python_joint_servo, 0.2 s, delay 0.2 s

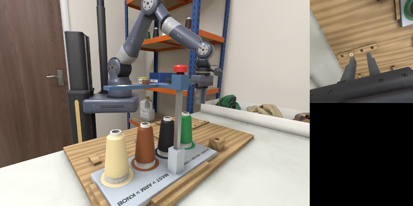R joints 37 43 81 1 56 19, 450 -290 151, 0 1 -100, -83 -55 0, 29. Torso joints 546. Base. Camera 150 -935 284, 13 97 -21, 99 -13 2
arm.servo_j([0.643, 0.747, 1.420, 0.009, 0.980, 0.339])
arm.gripper.move(0.029)
torso.move(0.546)
base.move(0.000, 0.000, 0.000)

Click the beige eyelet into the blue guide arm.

arm.servo_j([0.531, 0.885, 1.436, 0.017, 0.824, 0.445])
